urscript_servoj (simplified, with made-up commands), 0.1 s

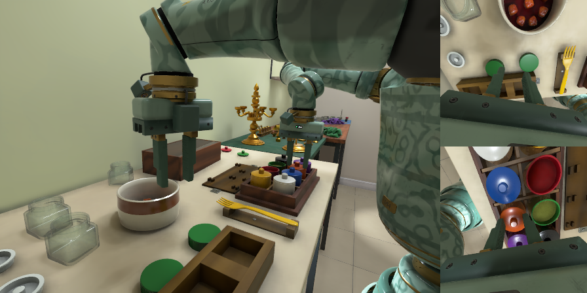R joints 114 30 -107 128 119 -89 54, 362 -92 78, 0 0 -100, 93 -38 0, 34. L joints 104 35 -88 72 130 -117 35, 602 245 136, 0 0 -100, -66 -75 0, 34. Torso joints 274. Base. Camera 473 568 265, 17 -96 -22, -98 -18 3
right: servoj([1.9904, 0.5164, -1.8744, 2.2347, 2.0821, -1.5460, 0.9500])
right: rq_move(176)
left: servoj([1.8069, 0.6077, -1.5303, 1.2589, 2.2734, -2.0339, 0.6167])
left: rq_move(176)
set_torso([0.274])
set_base([0.000, 0.000, 0.0000])

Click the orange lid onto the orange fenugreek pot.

right: servoj([2.0359, 0.5407, -1.8551, 2.2367, 2.1497, -1.5683, 0.9177])
left: servoj([1.8075, 0.6083, -1.5305, 1.2605, 2.2741, -2.0342, 0.6178])
set_base([0.000, 0.000, 0.0005])
